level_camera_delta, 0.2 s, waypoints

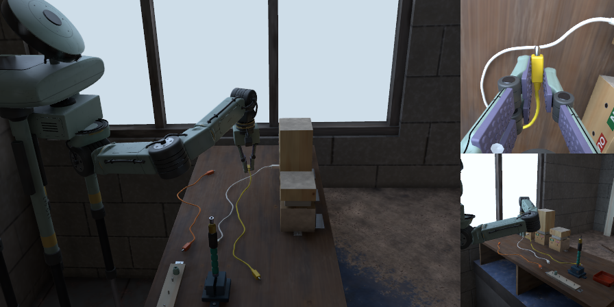R 32 685 1420, 4 100 5, 100 -4 8, 11. Base. Camera 768, -2 41 91, 100 5 0

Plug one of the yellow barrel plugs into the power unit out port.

R500494527501519500489 B500500500
